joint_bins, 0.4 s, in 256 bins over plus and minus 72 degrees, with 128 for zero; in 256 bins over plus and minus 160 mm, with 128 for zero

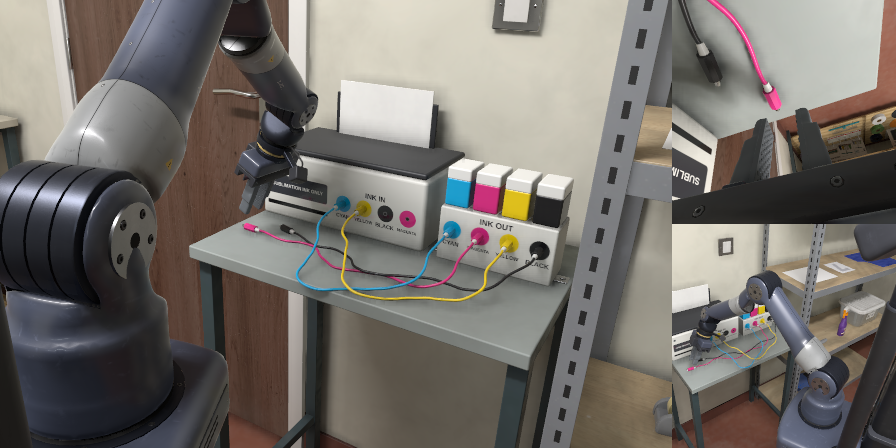R joints 10 56 68 31 51 -89, 648 -16 62, 21 37 -90, -87 50 0, 24. Torso joints 514. Camera -397 -266 458, 92 8 -38, 10 -99 3

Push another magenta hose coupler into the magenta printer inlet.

128 135 123 129 127 126 56 128
